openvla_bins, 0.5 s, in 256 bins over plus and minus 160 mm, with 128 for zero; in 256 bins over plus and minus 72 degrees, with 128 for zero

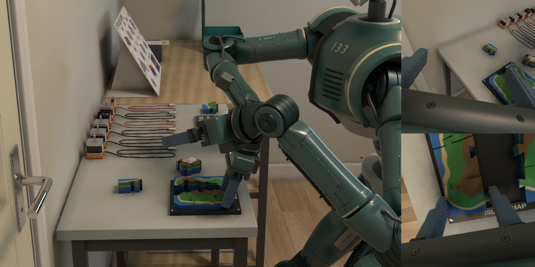R 58 144 1435, -31 89 33, -4 -36 93, 57. L -21 5 1194, -72 17 67, 65 -18 74, 110. Base. Camera 673, 0 -94 -35

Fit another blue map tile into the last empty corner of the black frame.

128 131 128 128 128 128 168 128 128 128 128 128 128 255 128 128 128
